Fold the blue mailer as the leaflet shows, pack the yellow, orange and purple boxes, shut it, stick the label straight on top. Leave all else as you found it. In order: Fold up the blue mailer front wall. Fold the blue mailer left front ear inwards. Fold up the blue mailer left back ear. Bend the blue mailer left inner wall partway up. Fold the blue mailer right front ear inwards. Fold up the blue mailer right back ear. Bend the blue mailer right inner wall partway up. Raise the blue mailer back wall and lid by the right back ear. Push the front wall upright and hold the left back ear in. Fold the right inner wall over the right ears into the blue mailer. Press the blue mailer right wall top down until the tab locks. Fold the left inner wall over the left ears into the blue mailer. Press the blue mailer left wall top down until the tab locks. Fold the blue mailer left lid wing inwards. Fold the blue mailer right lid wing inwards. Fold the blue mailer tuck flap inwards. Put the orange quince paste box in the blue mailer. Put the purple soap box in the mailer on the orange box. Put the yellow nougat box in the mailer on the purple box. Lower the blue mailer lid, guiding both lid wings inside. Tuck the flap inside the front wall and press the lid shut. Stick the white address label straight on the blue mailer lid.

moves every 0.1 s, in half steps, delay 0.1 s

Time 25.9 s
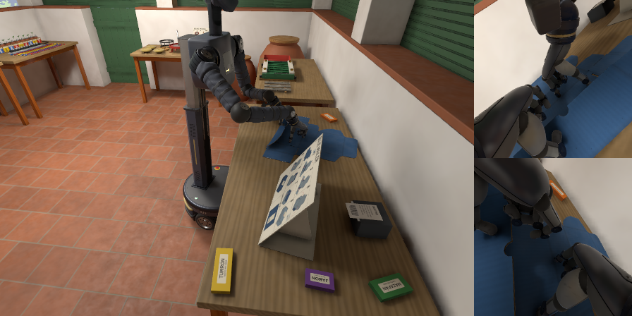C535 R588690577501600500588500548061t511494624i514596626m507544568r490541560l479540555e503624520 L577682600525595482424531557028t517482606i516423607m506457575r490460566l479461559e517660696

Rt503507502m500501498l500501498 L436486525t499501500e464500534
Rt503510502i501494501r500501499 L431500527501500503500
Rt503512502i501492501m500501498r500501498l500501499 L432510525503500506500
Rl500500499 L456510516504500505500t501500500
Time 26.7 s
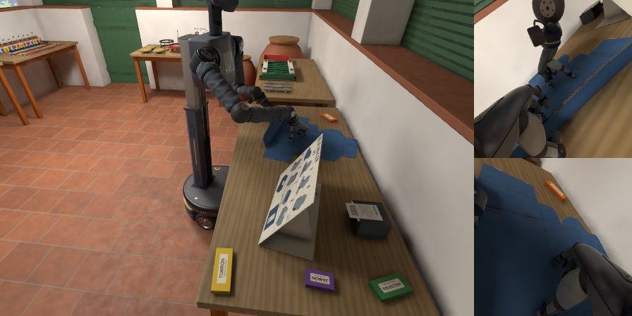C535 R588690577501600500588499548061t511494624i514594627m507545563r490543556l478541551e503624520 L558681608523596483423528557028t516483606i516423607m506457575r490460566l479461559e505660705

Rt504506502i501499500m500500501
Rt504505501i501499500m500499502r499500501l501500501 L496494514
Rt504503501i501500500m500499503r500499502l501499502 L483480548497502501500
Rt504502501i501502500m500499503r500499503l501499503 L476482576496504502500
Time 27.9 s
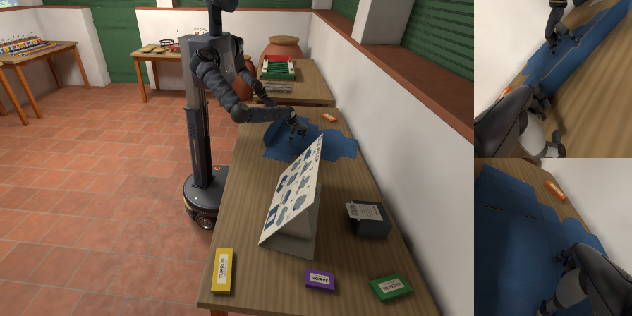C535 R588690577501600500588499548061t511494624i514597626m507544568r490541560l479540554e503624520 L557689645511599490425515565028t516483606i516423607m506456575r490460566l479461559e509635742

Rt504506502i501497501l500500498 L558514511502494504500
Rt504505501i501499500m500501499l500500499 L569504485501486503500
Ri501498500r499500500 L564498458502484501500
Rt504509502i501495501 L544490445503484502500
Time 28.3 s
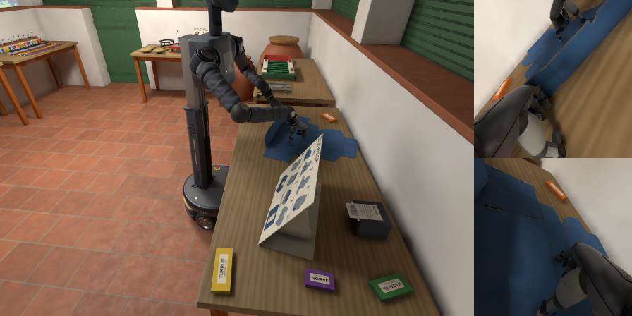C535 R588690577501600500588499548061t511494625i514596627m507544565r490542557l479541552e503624520 L568693648507600493422510562028t516483606i516423607m506456575r490460566l479461559e515635740

Rt504509502i501497501m500500499r500500499 L517476443503484502500
Rt504507502i501499500 L495464449502484501500
Rt504506502i501500500r500501500 L480458456501482503500e503534451
Rm500500501r500500501 L477464461501486503500t500499500i500501500
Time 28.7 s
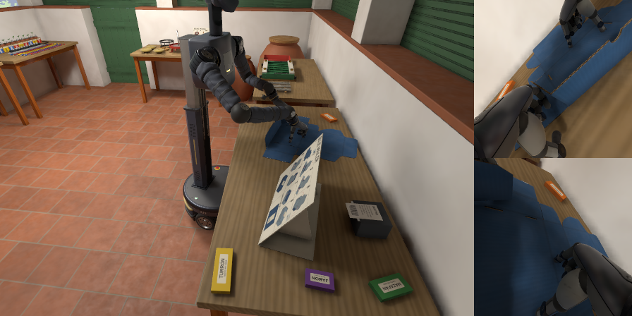C535 R588690577501600500588499548061t511493624i514595627m507545564r490542557l478541552e503624520 L573688637507600496415508552028t516483606i516424607m506456575r490460566l479461559e518647726

Rm500500502l500500501 L483478465t500495499i500504499m500500498r500500498l500500499
Rt503509502i501496501m500500501 L487492467502502501500t500491498i501508498m500500497r500500497l500500498
Rt503512502i501493501m500500499r500500499l500500499 L491498472500510500500t501486497i502513496m500500497r500500497l500500497
Rm500500498r500501499 L494502475500514500500t501488497i502512496m500500497r500500497l501500497
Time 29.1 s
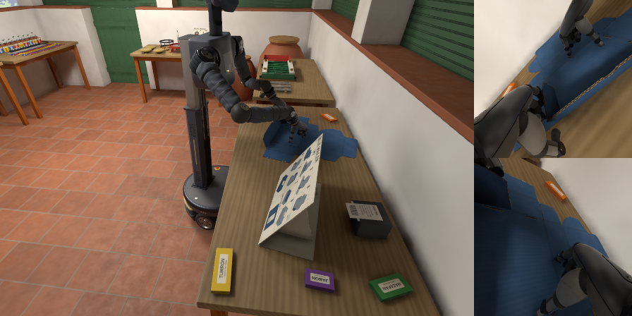C535 R588690577501600500588499548061t512494625i514595627m507545565r490542558l478541553e503624520 L568683629506600497412507547021t516478606i517427607m506456573r490460565l479461558e519652718

Rr500501498 L494502478500514500500t501491498i501509497m500500497r500500497
Rt504511502i501495501l500501499 L496500479500514500500t501498500i500502500m500500497r500500497l501499498
Rt504509502i501497501 L496500484500510500500t501499501i500501502m500500497r500500497l500500498
Rt504508502i501499500 L495502488500506500500t501497499i500502501m500500497r500500497l500500498
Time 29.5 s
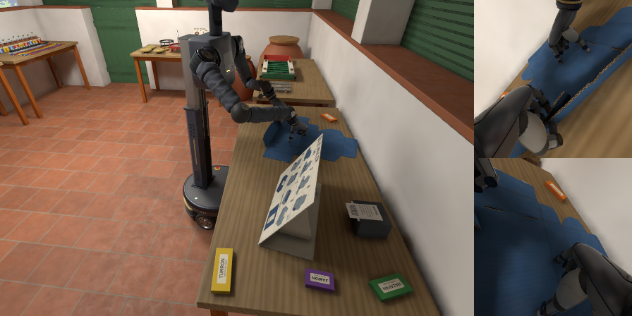C535 R588690577501600500588499548060t511494624i514593627m507545563r490543556l478541551e503624520 L567683625506600496418507556006t517468604i518438604m506456569r490460561l479461555e521652716

Rt504506502i501500500 L497502489t501494498i501504500m500500497r500499497l500500498
Ri501500500m500500501r500500501l501499501 L501502491t500496498m500500497l500499498
Rr500499502l501499502 L504500493t500499500i500502500m500500497
Rt503509502i501496501 L504500493t500495500i500504500m500499498r499499499l500499499
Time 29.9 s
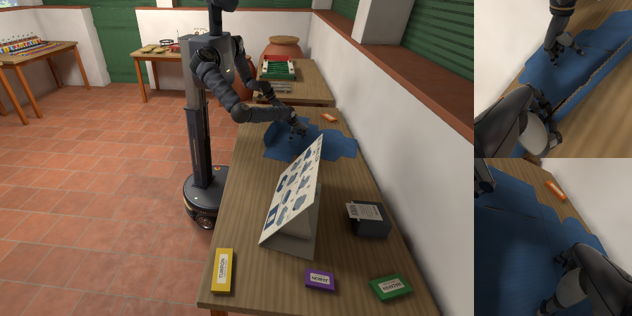C535 R588690577501600500588499548060t512494625i514594627m507545564r490543556l478542551e503624520 L565683623506600496419508558002t518465604i519440605m506456565r491460558l479460552e521652715

Rt503511502i501493501r499500500l501500500 L504500493l500499499
Rt503512502m500500499r499501499l500501499 L506502494t501494498i501504499r500499499
Rr500501498 L506504494t501493496i501506497r500498499l500499499
Rt504511502i501495501 Lt502494497
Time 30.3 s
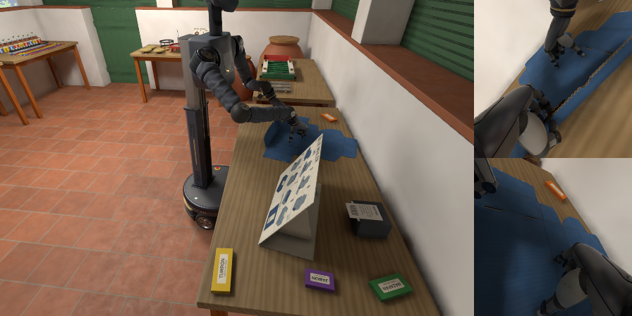C535 R588690577501600500588499548060t511494625i514593627m507545564r490543557l478541552e503624520 L566682622506600495419508558001t517464605i518441606m506455563r490459557l478459551e521653714

Rt504510502i501497501l500500499 L502504497t501493498i501507498
Rt504508502i501498501 L500486500498506499500t501496499i501504499
Rt503507502i501499500 L499448502492514490500t500499500i500501500r500501500
Rt504506501i501499500l501500501 L502434501489516484500t500502499i500499499
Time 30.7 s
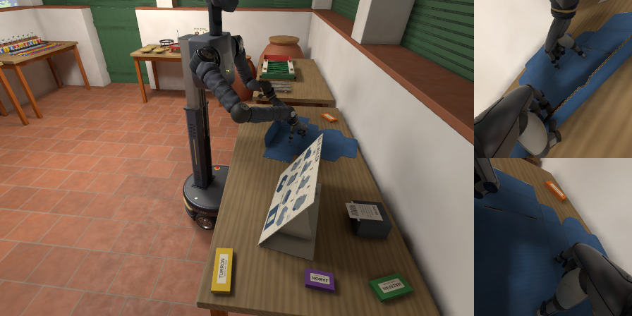C535 R588690577501600500588499548060t512494624i514594627m507545563r490543556l478542551e503624520 L566681622507600495420508560001t518464605i518441607m506455563r490457556l478458550e522652715

Rt503506501m500500501r500500501 L502462501t499503500i499497499
Rt503508502i500497501 Lt499510501i499489501m500501504r500500503l500501501
Rt503507502i500499500 Lt499516502i498484501m500502507r500501504l501502505
Rt504505501i501500500 Lt498512502i498487501m500501507r500501507l500501504
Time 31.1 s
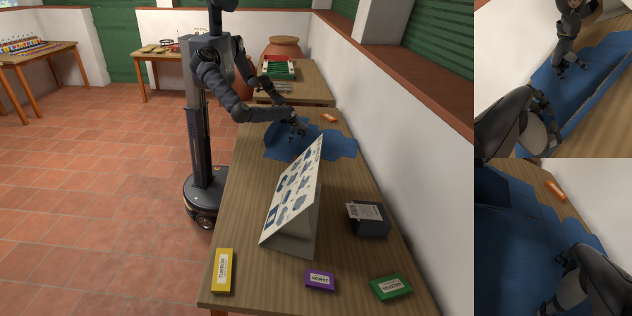C535 R588690577501600500588499548060t512494624i514594627m507545564r490543557l478542552e503624520 L566672622513598489425517564007t517468605i518437606m506456564r490458557l478458551e523650719

Rt504506501i501498500r500499501l500499501 L503502499t499509501i499492500m500500506l501501506
Rt504504501i501499500m500500501 Lm500499504r500501504
Rt503502501i500501500m500500502r500499501l500499501 Li500499500r500500502l501501504
Rm500499503r500499502l501499502 Lm500500502r500500502l500500502
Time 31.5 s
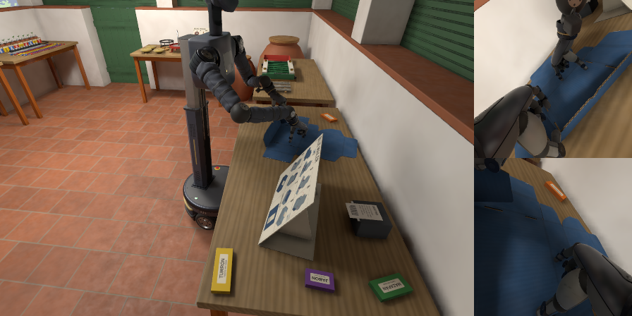C535 R588690577501600500588499548061t512495624i514596626m507545565r490542558l478541552e503624520 L566672622513599489425517564027t516482607i516423607m506457573r490460564l479461558e523650719

Rt503500500i500503499m500499503r500499503l501499503 L507500500500502500500l500500501
Rm500499503r500499503 L535492500499514502500
Rt503503501i501500500m500500502 L571484502501526503500
Rt504502501i501500500 L592488505501530503500
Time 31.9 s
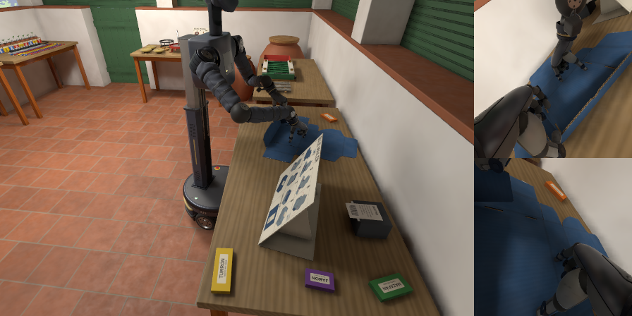C535 R588690577501600500588499548060t511495624i514597626m507543568r490541561l479540555e503624520 L569671622512599488428517568028t516483607i516423607m506457574r490460566l479461559e526648720

Rt504501501i501501500 L595500507501528503500
Rt504500501i501502500m500500501l500500501 L595512507501526503500
Rt503500500r500500501 L595520507502524501500
Ri501503499m500500502r500500502l500500501 L594528506500522500500
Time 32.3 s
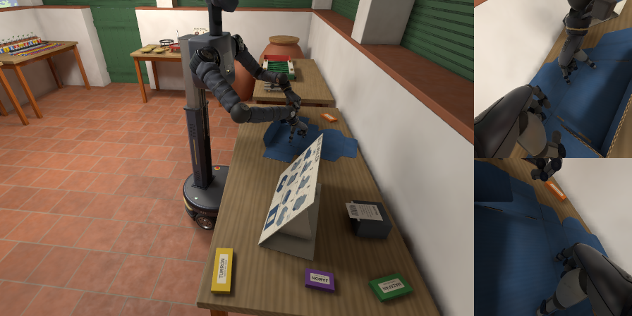C535 R588690577501600500588499548060t512495625i514597626m507544570r490541562l479540556e503624520 L589671623508599487445515582028t516483607i516423607m506457574r490460566l479461559e541637722

Rt503501501i500502500 L590534504502524501500
Rt503503501i501500500 L589538503502524501500
Rm500500499r500500499 L585542501502522501500
Rt503506501i501496501m500500497r500501498l500500498 L583548500502522501500
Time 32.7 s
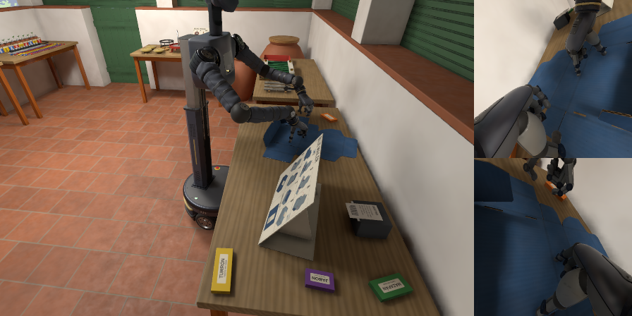C535 R588690577501600500588499548061t512494625i514597626m507544571r490541563l478540557e503624520 L609677624505599487460514591028t516483607i516423607m506457574r490460566l479461559e550633715

Rt504505501i501497501r500500497 L583552497504524500500
Rt503503501i500499500m500500497r500501497l500501498 L570548495504522500500
Rt504502501i501500500m500500499r499500499 L553540492503518499500
Rt503502501l501500500 L531526495503510499500
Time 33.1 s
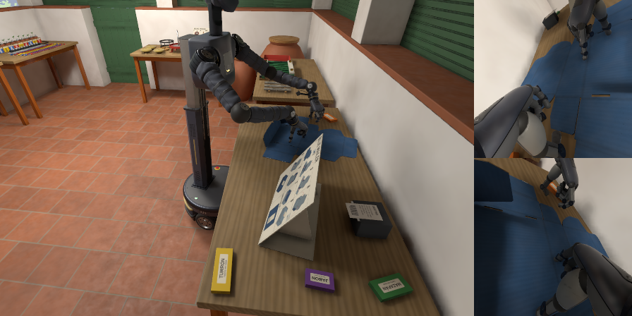C535 R588690577501600500588499548061t512494624i514596626m507544568r490541560l478540555e503624520 L626687623502599489476511596028t516483607i516423607m506457574r490460566l479461559e559631698

Rt503505501i501500500m500500501r500500501
Rt503507502i501497501m500500499r500501500 L503504502
Rt503509502i501495501m500501498r500501498l500501498
Rt503508502i501496501m500500497 L503506499
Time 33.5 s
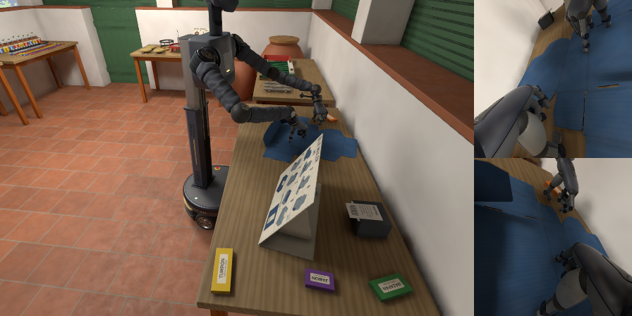C535 R588690577501600500588499548061t512494624i515596627m507544568r490541561l479540555e503624520 L629690623502599490481511598028t516483607i516423607m506457574r490460566l479461559e561630692

Rt503510502i501494501m500500497r500501497l500501498 L501520498
Rt503509502m500501497l500501498 L499536495
Rr500501498 L497528489
Rt503506501i501496501 L497512485
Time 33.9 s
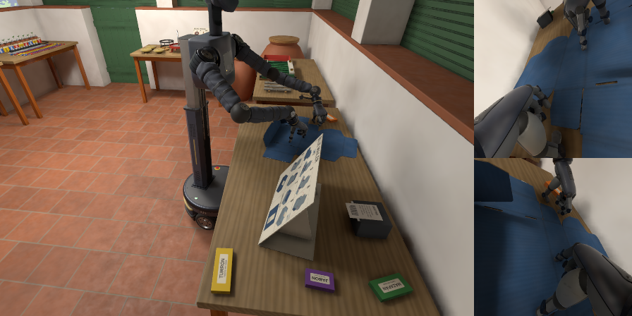C535 R588690577501600500588499548061t512495625i515597626m507544564r490543557l478542552e503624520 L629694622502599490480510598028t516483607i516423607m506457574r490460566l479461559e561632690

Rt503504501i501498501m500500501l501499500 L495510485
Rt503502501i500499500m500499502r500499502l501499501 L496508486498500499500
Ri501500500m500499504r500499503l501499503 L496504491485500498500
Rt503501501i501501500m500499504r500499504l500499503 L497500494471500494500
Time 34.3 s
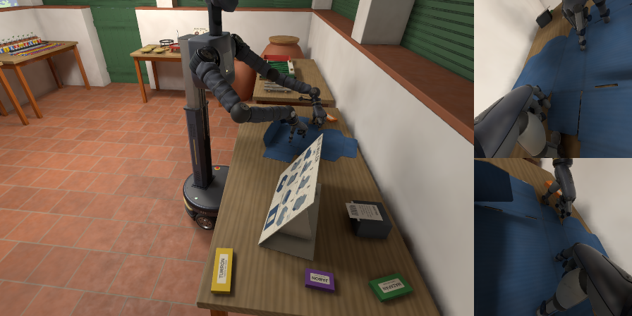C535 R588690577501600500588499548061t512495625i514597626m507545564r490543557l479541552e503624520 L628694620503599490480511597028t514483607i516423607m506457574r490460566l479461559e560632689

R495524497t503500500i501502500m500500504r500499503l500499503 L498496496465500493500
Rm500500503r500499503l500499502 L498494496464500495500t503499499
Rt503504501i501498500 L497492494462500494500t504499499
Rt503508502i501493501m500500499r500500499l501500499 L497488494462500494500
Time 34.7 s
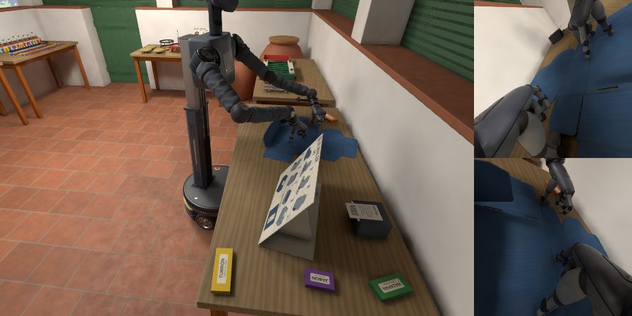C535 R588690577501600500588499548061t512494624i514597626m507544569r490541561l478540556e503624520 L628692620507594467481534592029t513484607i516423607m506457574r490460566l479461559e555637693

Rt503511502i501491502m500500497r500500497l501501498 L496480491466500494500t505498499
Rt503508502i501494502l501501498 L494474487474500497500
Rt503506502i501497501m500500497r500501497l500501498 L491466476t506498499
L487460467497502501500
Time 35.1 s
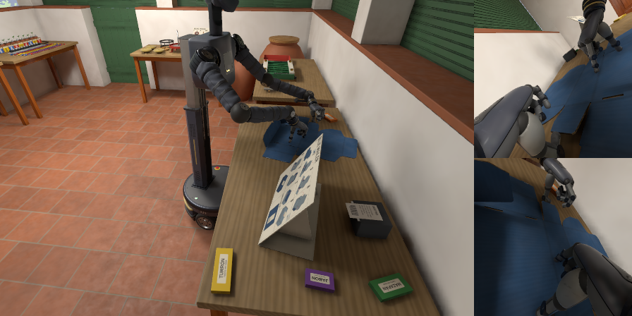C535 R588690577501600500588499548061t512494624i514596626m507544567r490541560l479540554e503624520 L628687620511584446483555582028t514483607i516423607m506457574r490460566l479461559e551642693

Rt503508502i501497501 L482464455505502503500t506499499e501494514
Rt503512502i501493501m500501499r499501499l500500499 L479472444510500503500e507490511
Ri501492501m500501498r499501498l500501499 L479486430519500504500t506502500e516486493
Rl500501499 L480504416528500507500
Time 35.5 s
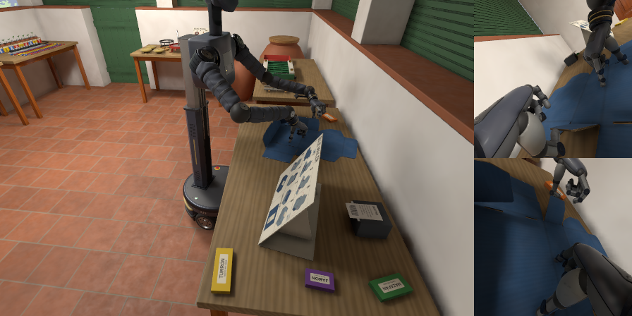C535 R588690577501600500588499548061t511494625i513596626m507544565r490542558l478541552e503624520 L625677613511585449484552584025t516480605i516423607m506457574r490460566l479461559e552640697

Rt504509502i502494501 L475526411530500508500t503505501
Rt504506502i502497501 L474544418526498506500t500507502
Rt504504501i502499500m500500501r500500501 L479534430514498504500
Rt503503501i501501500m500499502r500499502l501499502 L479540441t498502500
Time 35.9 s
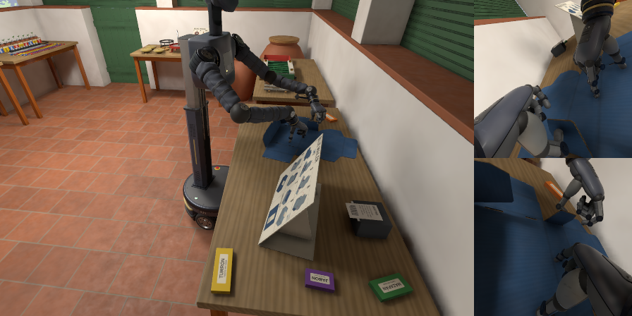C535 R588690577501600501588499548061t512494625i514595626m507545563r490543556l478542551e503624520 L619680596506595468482533593028t520483606i516423607m506457574r490460566l479461559e558636688

Rt502502501i500502500m500499503r500499503l501498503 L484550456t498501500
Rt503501500i501502500m500499504r500499503 L489552471t497501500
R496524500t503500500i501503499m500500504r500499503l500499503 L496540484
Rt503503501i501500500m500500503 L501522494t498500499
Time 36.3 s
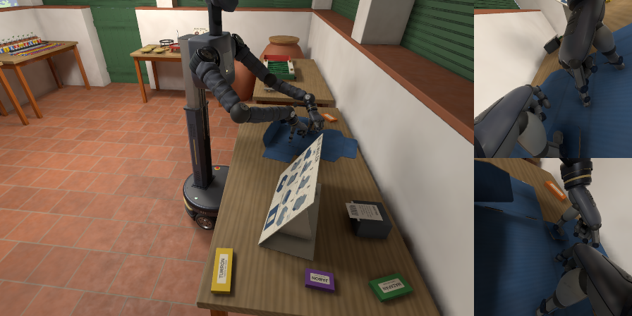C535 R588690577501600500588499548061t512494625i514596626m507544567r490541560l479540554e503624520 L615689587506595470481531593030t518485607i516423607m506457574r490460566l479461559e556638679

Rt503508502i501495501m500500501l500500501 L502522497
Rt503512502i501492501m500500497r500501498l501501498 L502522497t499500499
Ri502492501 Lt499500500
R497524498t504512502i502494501m500500497r500501497l501501498 L503520495
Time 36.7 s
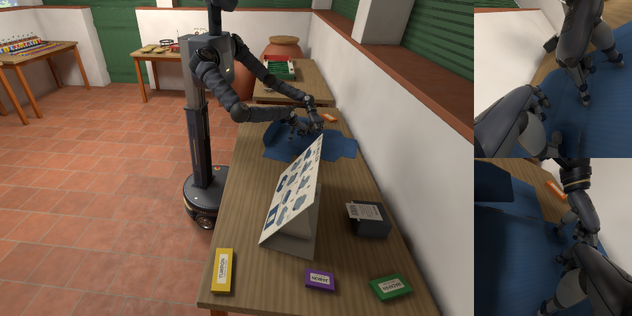C535 R587690577501600500588499548060t511494624i514594627m507544569r490541561l478540555e503624520 L615690586506595470481530593029t516483607i516423607m506457574r490460566l479461559e556638678

Rt504510502i502496501m500500497r500501497l500501498
Rt504508502i502498501 L503518495t499500500
Rt504506502i501500500m500501498l500500498 L506496506t499500500
Rt504505501i501501500m500501500l500500499 L512468519
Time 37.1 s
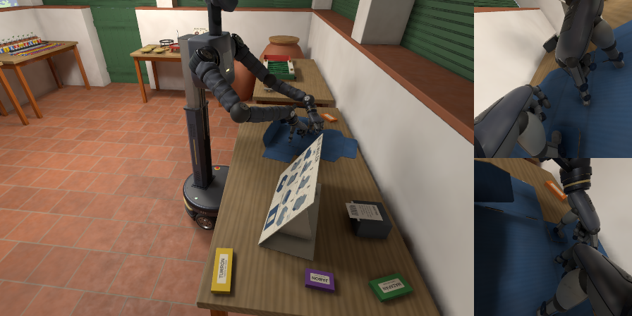C535 R587690577501600500588499548059t511494624i514594627m507544564r490542557l478541552e503624520 L615690586506595471481530593028t516483606i516423607m506457574r490460566l479461559e556638678

R497524498m500500501r500500501l500500501 L521448535
Rt503509502i501497501 L524450551e515480550
Rt503507502i501498501r500500499l501500500 L527468557t501500500
Rt503505501i501499500r500500499 L530488559
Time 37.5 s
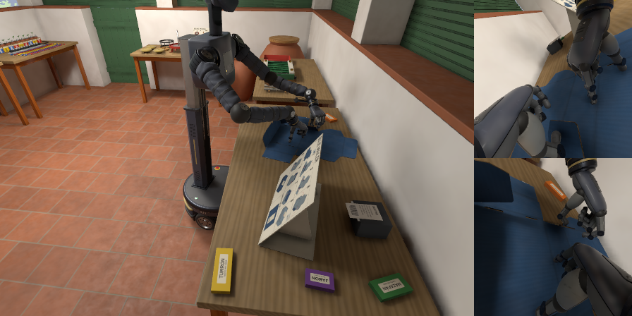C535 R588690577501600500588499548060t512494624i514595627m507544565r490542558l478541553e503624520 L618681593506595470481531593028t515483607i516423607m506457574r490460566l479461559e558636686

Ri501500500r499500500l501500500 L531506558
Rt503507501i501499500r500500501 L528516556
Rt503506502i501500500 L517514535
Rt503505502i501502500m500500501
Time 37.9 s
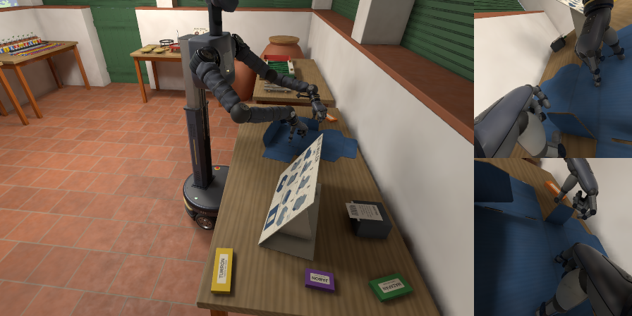C535 R588690577501600500588499548061t512493624i515594627m507544565r490542558l479541552e503624520 L624680606506595469481531593028t516483607i516423607m506457574r490460566l479461559e558634692

Rt503503501i501503499m500500502r500499501l500499501
Rt503506501i501500500m500500502r500499502l500499502
Rt503510502i501495501m500500501r500500501l500500501
Rm500500498r500501498l500501499
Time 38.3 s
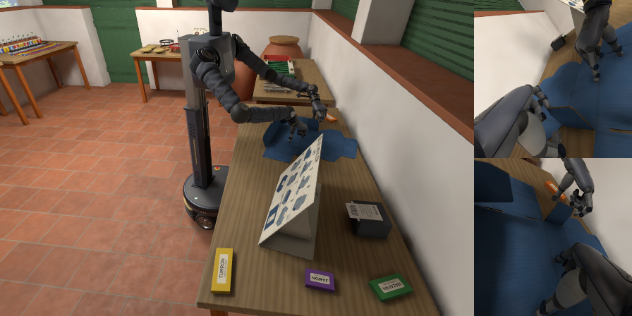C535 R588690577501600500588499548060t513494624i515594627m507544567r490541559l478540554e503624520 L624681608506595470481531593028t516483607i516423607m506457574r490460566l479461559e558634693

Rt502509502i500497500m500500497l500501498
Rt502508502i500499500 L504504498
Rt503507502
Rt503507502i501500500 L503504499
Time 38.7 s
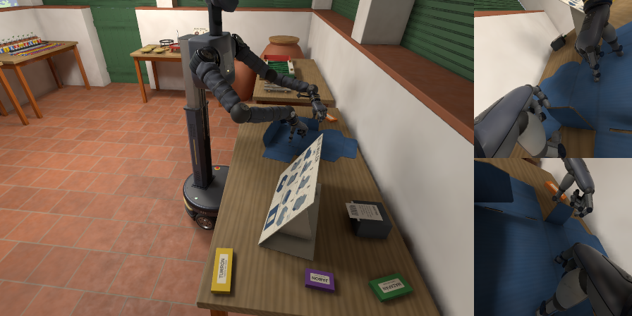C535 R588690577501600500588499548060t512494624i514593627m507544564r490542557l478541552e503624520 L624681608506595470481531593028t516483607i516423607m506457574r490460566l479461559e558634693

Rt503509502i501499501
Rt503511502i501495501m500501500
Rt502512502i501494501m500501499r500501499l500500499 L499490506503504499500
L490464517510514499500
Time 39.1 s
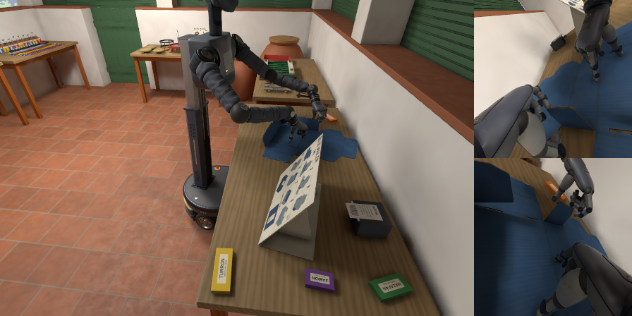C535 R588690577501600500588499548060t512495625i514594627m507545564r490542557l478541552e503624520 L624681608506595470482531593028t516483607i516423607m506457574r490460566l479461559e558634693

Rt503509502i501495501 L482458538514520499500
Rt503507501i501498500 L476480565513520501500
Rt503505501i501500500m500500501l501500500 L474506580511516502500
Rt503503501i501501500m500499502r500499501l501500501 L476520585508514502500
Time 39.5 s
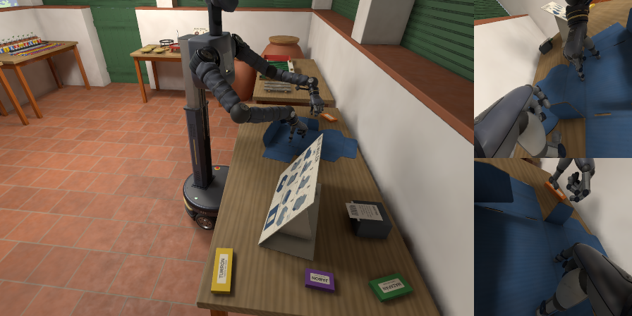C535 R588690577501600501588499548060t513494625i514595627m507545563r490543556l478541551e503624520 L619674619504598478495522597028t516483607i516423607m506457574r490460566l479461559e559630701

Rt503502501i501502500m500499503r500499502l501499502 L476528585508512502500
Ri501503500m500499504r500499503l501499503 L477532584508510502500
Rr500499503l500499503 L478536582506512501500e479492548
Rt502505501i500499500m500500502 L479542580506512501500
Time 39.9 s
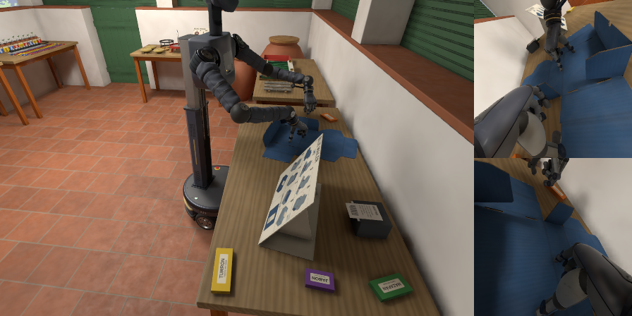C535 R588690577501600500588499548060t513494625i514595627m507544567r490542559l479540554e503624520 L613680639501599484503516599028t516483607i516423607m506457574r490460566l479461559e554630714

Rt503508502i501496501m500500499r499500499l500500499 L482544571508512502500
Rm500500497r499501497 L488544553508512502500
Rt503508502l501501498 L495536532505510503500
Rt502510502i501495501m500500497r500501498l500501498 L499520513503506502500
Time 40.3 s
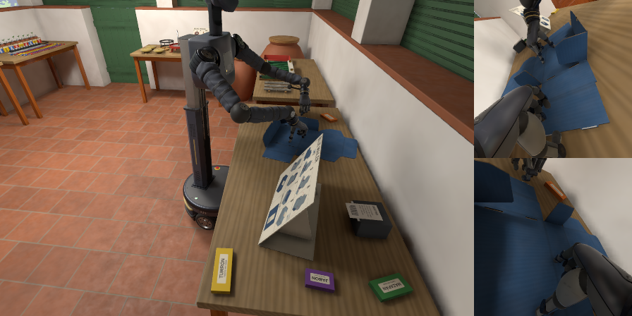C535 R588690577501600500588499548060t513494625i514594627m507544566r490542558l478540553e503624520 L609689653500599489512511599028t516483607i516423607m506457574r490460566l479461559e550629720

Rt502511502i501493501m500501498r500501498
Rt502512502l500501499
Rt503511502m500501499
Rt503507502i501497501 L502510497
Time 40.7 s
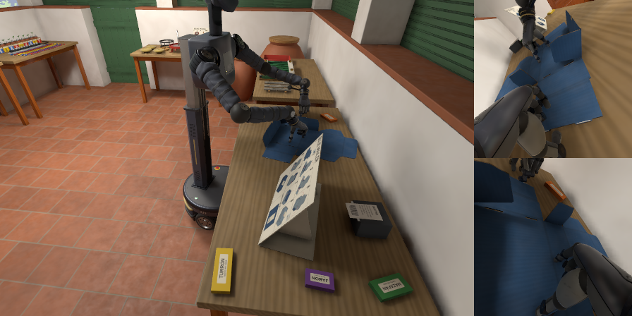C535 R588690577501600500588499548060t512495625i514595627m507545563r490543556l478542551e503624520 L609690654499599489514511598028t516483607i516423607m506457574r490460566l479461559e550629720

Rt503505501i501499500 L500528493
Rt503503501i501501500m500499502r500499501l501499501 L497534489501500503500
Rt503506501i501498500m500499503r500499502 L496518486
Rt503509502i501496501m500500501r500500501 L497508485
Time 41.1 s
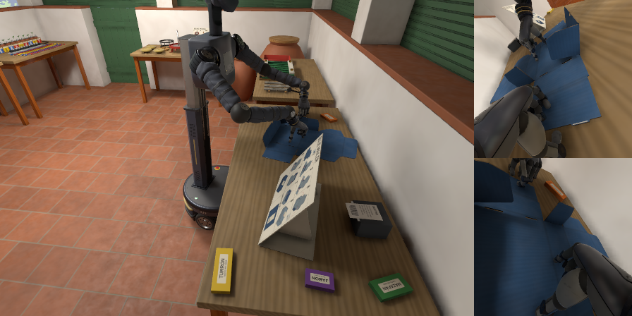C535 R588690577501600500588499548060t513494625i514595627m507544564r490542557l478541552e503624520 L608694653498599490514510599028t516483606i516423607m506457574r490460566l479461559e550631718

Rm500501499r500501499l500500499 L496508484
Rt503505501i501498500 L498504487492500502500
Rl500501500 L499500495477500503500
Rt503506501i501498500m500499500 L499496497466500506500
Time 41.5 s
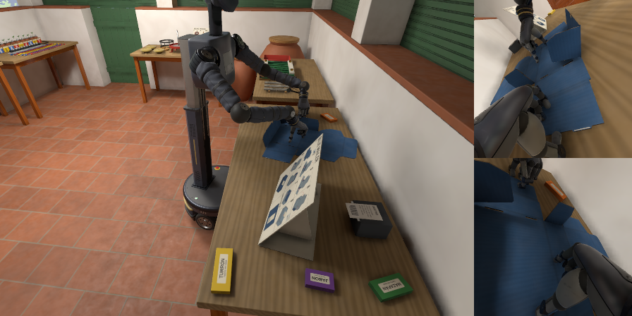C535 R588690577501600500588499548061t513494625i514594627m506545564r490543557l478541551e503624520 L607694651498599486514514598029t516484607i516423607m506457574r490460566l479461559e549632718

Ri501500500r500500501l501500501 L500494496464500507500
Rt503506502i501501500m500499501r500499501 L500490496462500506500
R493524496t503505502i501502500m500500502r500499501 L500486496462500506500
Rt503504501i501503499m500500502r500499502l500499501 L499482495465500505500t501498499
